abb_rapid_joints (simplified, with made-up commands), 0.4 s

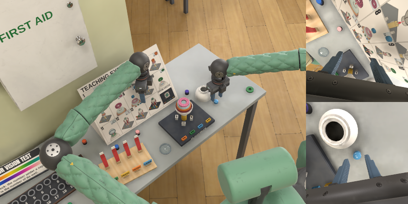R joints 115 51 -118 114 -79 76 -131, 708 -245 50, 0 0 -100, 17 -99 0, 39. L joints 107 38 -92 101 104 -95 -56, 765 114 202, 0 0 -100, 86 -50 0, 71. Torso joints 485. Base. Camera -231 373 1418, 60 -18 -78, -38 -92 -8
T_ROB_R: MoveAbsJ [115.4,50.6,-118.4,114.2,-79.1,75.7,-131.5], v10, fine, tool0;
T_ROB_R: g_MoveTo 39.2;
T_ROB_L: MoveAbsJ [106.9,37.8,-92.5,101.2,104.2,-94.7,-56.5], v10, fine, tool0;
T_ROB_L: g_MoveTo 70.6;
Set_torso [485.1];
Set_base [0.0,0.0,0.0];

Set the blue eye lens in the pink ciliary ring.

T_ROB_R: MoveAbsJ [114.8,50.5,-118.5,114.2,-79.6,75.3,-131.3], v20, fine, tool0;
Set_base [0.0,0.1,0.0];
